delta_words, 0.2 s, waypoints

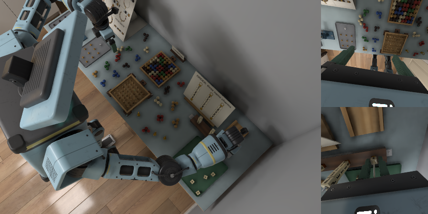R 272 1260 231, 1 100 0, 71 -1 -71, 23. L -277 1018 685, 0 100 0, 58 0 -82, 110. Base. Camera 1310, -3 94 33, 100 3 0

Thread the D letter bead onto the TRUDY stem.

R right 0 tipaway 0 open 7 L right 0 B500500500
